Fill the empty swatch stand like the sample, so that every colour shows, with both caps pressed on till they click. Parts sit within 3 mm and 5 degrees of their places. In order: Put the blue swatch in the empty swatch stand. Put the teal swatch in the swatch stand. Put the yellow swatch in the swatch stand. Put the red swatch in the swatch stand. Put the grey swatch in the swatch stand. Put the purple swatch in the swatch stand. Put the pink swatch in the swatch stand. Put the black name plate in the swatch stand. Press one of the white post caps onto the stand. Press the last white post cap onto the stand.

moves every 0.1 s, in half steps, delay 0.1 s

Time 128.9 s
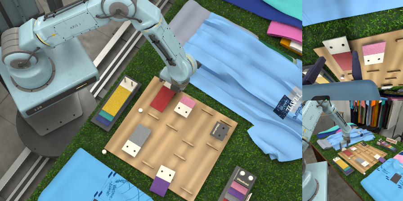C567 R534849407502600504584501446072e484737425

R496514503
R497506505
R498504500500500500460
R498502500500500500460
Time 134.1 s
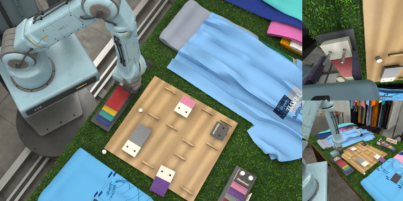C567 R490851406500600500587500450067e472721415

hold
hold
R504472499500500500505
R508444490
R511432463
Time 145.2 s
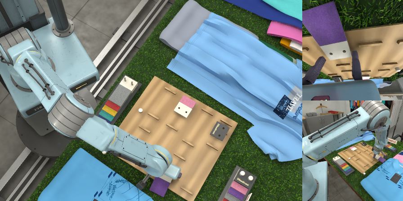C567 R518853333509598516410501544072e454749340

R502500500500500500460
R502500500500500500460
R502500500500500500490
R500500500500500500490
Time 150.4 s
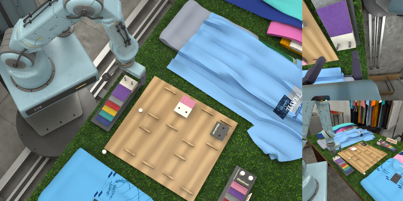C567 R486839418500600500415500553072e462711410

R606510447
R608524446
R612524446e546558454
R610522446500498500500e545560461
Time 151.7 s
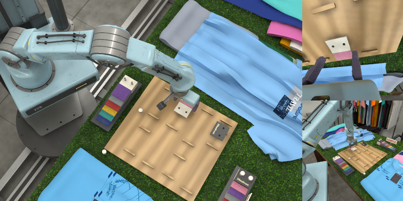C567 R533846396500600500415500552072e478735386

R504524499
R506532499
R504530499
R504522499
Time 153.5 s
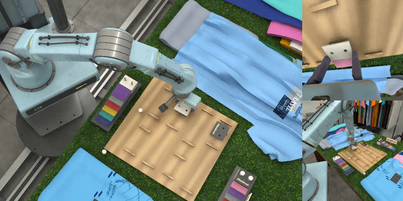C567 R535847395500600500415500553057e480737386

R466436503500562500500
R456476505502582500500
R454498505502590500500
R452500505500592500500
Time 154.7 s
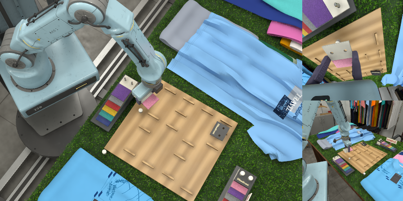C567 R506834398501600500576500566057e464713407

R452500505500590500500
R452500505500590502500
R452502505502592502500
R454506505502588500500
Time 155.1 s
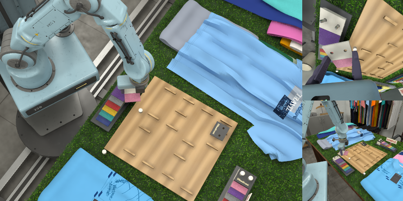C567 R496834399500600500600500501057e461711414

R464516503500568500500
R476526501500546500500
R488522500500522500500
R496506501500506500500
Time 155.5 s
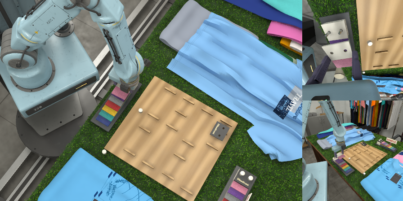C567 R488838399500600500587500451057e462711416

hold
hold
R505502517
R511506535
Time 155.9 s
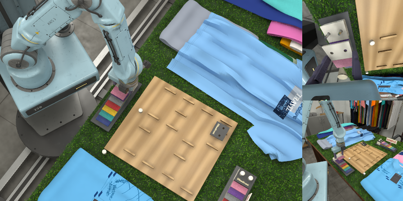C567 R487838400500600500586500448057e462711416

R514510538
R512514528
R505516515
R501516504
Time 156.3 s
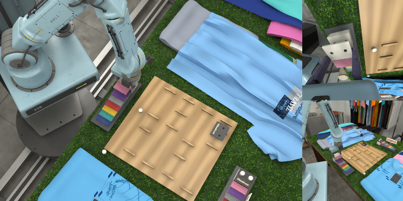C567 R490840406500600500586500448057e464713421

R500510500
R500504500
hold
hold
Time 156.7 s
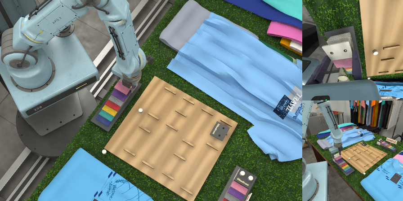C567 R490843407500600500586500448057e466715420

R500510500
R502520500
R502524500
R500518500500500500510
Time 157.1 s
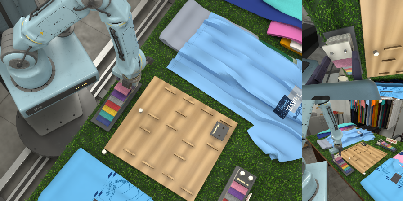C567 R490845407500600500586500448057e468716419

R500510500
hold
R500500500
hold
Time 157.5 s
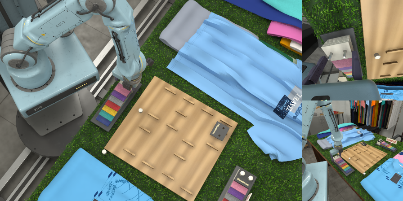C567 R490847407500600500586500448067e470718418

hold
R504472497500500500505
R513448491500504500500
R542446475500522500500
R575464455500542500500
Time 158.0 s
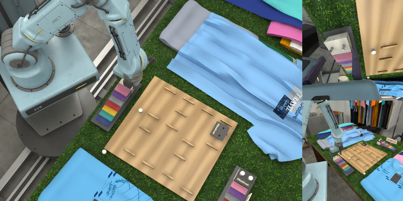C567 R492840406500600500584500445072e466715421

R595486443500554500500
R604502437500560500500
R608512436500562500500
R606512437500562498500
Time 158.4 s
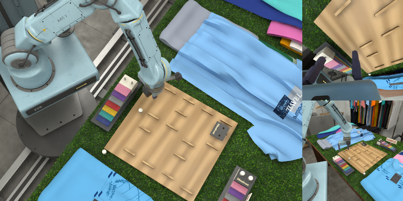C567 R513838393499600500554500416072e472721425

R606512437500562498500
R605512435500562498500
R602512437500560498500
R600512440500558498500
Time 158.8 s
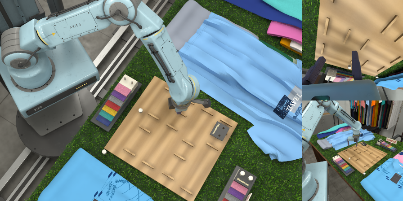C567 R536840379499600500510500400072e485739423

R591514446500554498500
R582512449500548498500
R575510455500544498500
R565510459500538498500
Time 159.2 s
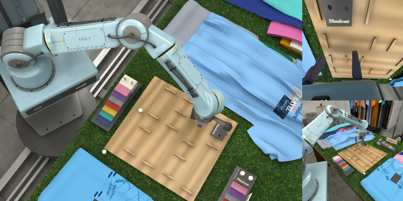C567 R556842368499600500471500404072e494759414

R554508465500532498500
R536506477502522498500
hold
hold
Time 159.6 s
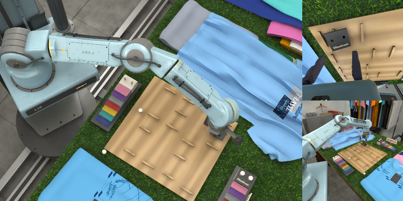C567 R566844362500600500451500413072e497774402

R507518493513502491500
R514538487524506485500
R512552489520504488500
R511552502513502491500
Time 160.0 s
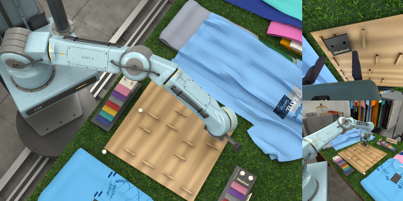C567 R568849360506599511449512415072e497777396

R507536505
R505516503
R503506504
R502504502500500500460
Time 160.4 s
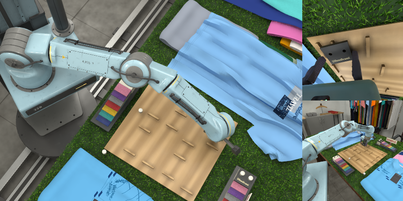C567 R569855361509599514450517415072e496783393

R500502502500500500460
R500500502500500500460
R502500502500500500460
R500500500500500500490
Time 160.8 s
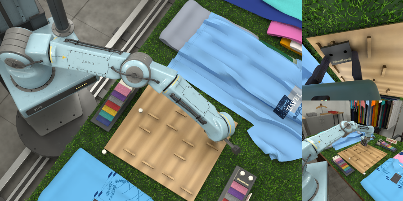C567 R569856362509599514450517415058e496783393

R500498500500500500490
R500498500500500498490
hold
R500500500500500500500
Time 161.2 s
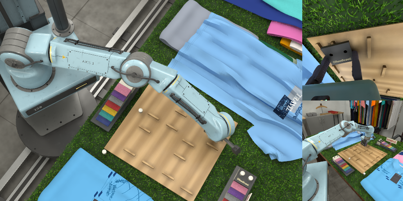C567 R569856362510599514450517415057e496783393

hold
hold
hold
R500472500494500503500
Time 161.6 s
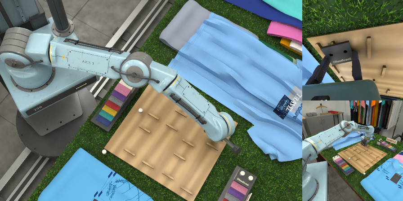C567 R569856362509599514450517415057e496783393

R496440499489498508500
R487410505484492511500
R473400507482486512500
R456428517485478507500
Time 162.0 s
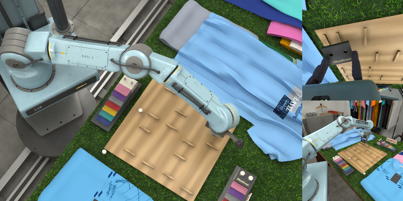C567 R567841362503600505453506412057e496776397

R445468523493472503500
R442490528496470503500
R435492531498466502500e481436557
R424496537498458502500e472428554
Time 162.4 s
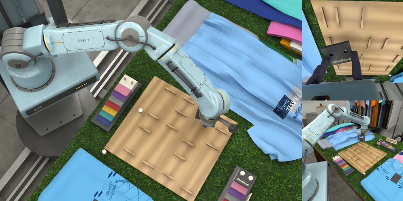C567 R556834367501600500472500404057e494757411

R413500544500450502500e464420546
R399502548500446502500e456414537
R392504552500442502500
R388502554500438502500
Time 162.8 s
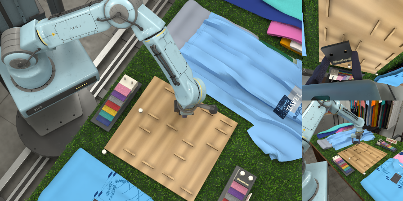C567 R536834377501600500510500401057e486740421

R384502555500436502500
R385502557500438502500
R387502557500438502500
R388504554500438502500
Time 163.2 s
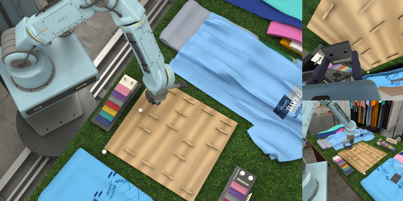C567 R511834389500600500555500416057e473722423

R388506552500438502500
R411514544500452500500
R441526530500468500500
R470522514500484502500
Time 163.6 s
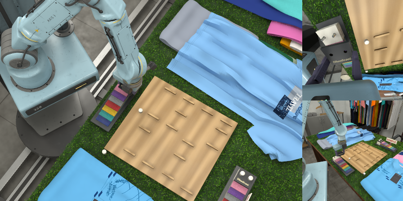C567 R490836399501600500583499444057e462711420

R489510504
hold
hold
R505500517497500494500
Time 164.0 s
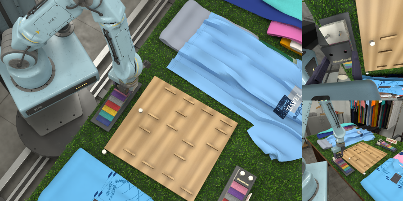C567 R487838400500600500585500448057e463712418

R513502534494498491500
R513506536492498491500
R511512526494500491500
R505516515
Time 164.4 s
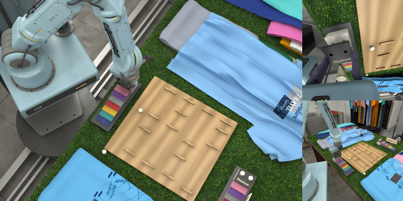C567 R490840406506600496586493449057e463712422

R501516504
R500510502
hold
R500500500
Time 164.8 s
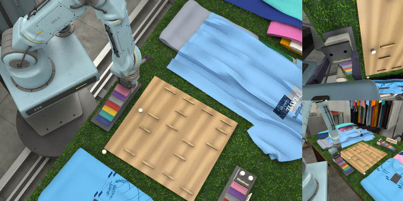C567 R490842407508600495585491449057e465713420

hold
R500502500
R502510500
R502518500500500500510
R502514500
R500504500
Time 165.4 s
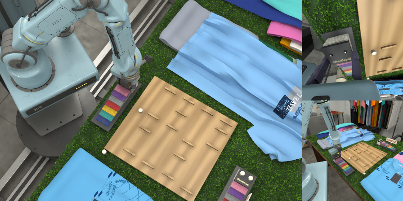C567 R490844407507600495585491449057e466715418

hold
hold
hold
R504480497500500500505
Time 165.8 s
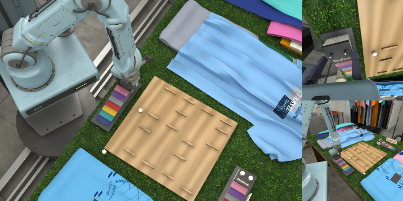C567 R490845407508600495585491449067e467715418

R508462490
R520470468503498504500
R533492439503500507470
R540518421503500507500
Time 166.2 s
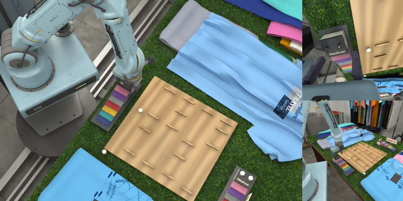C567 R494839402506600497586493449072e464713421

R538532421503500507462
R532532435503500506500
R522522455503500504500
R510512476
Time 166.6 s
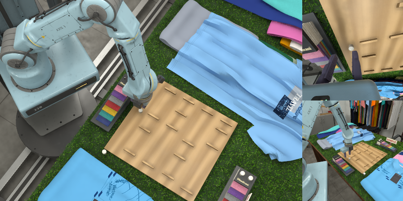C567 R501845387501600499586499449034e472721412

hold
R500500502500500500500
hold
hold
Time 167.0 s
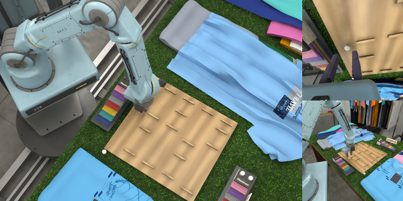C567 R502846385500600500586500449034e474723410

R496522503500500500490
R493542503
R494542501
R496528501
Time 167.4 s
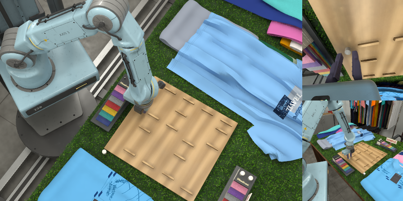C567 R501852385500600500586500449024e476725408

R498514500
R498506500500500500476
R498502502
hold
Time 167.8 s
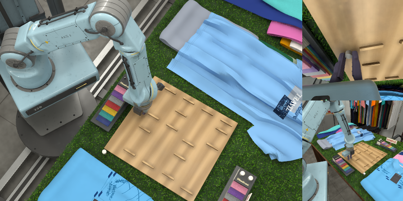C567 R501855386500600500586500449016e478728406

R498500502
hold
hold
hold
R500478500
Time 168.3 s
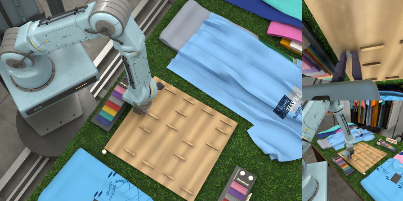C567 R500855386500600500586500449015e478728406

R498450500
R494422509
R484412521
R464430548
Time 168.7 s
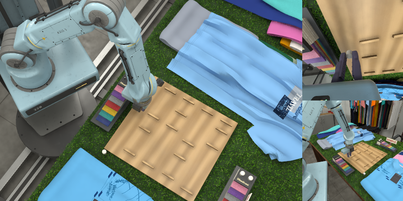C567 R500845387500600500586500449015e472721410

R443464572
R435490586
R435502584
R451512564
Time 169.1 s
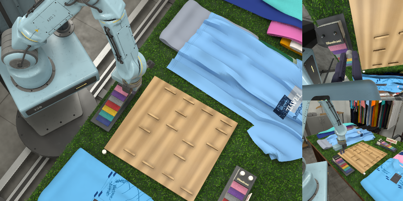C567 R489835400500600500586500449015e461710421

R467518541
R485514519
R495504505
hold
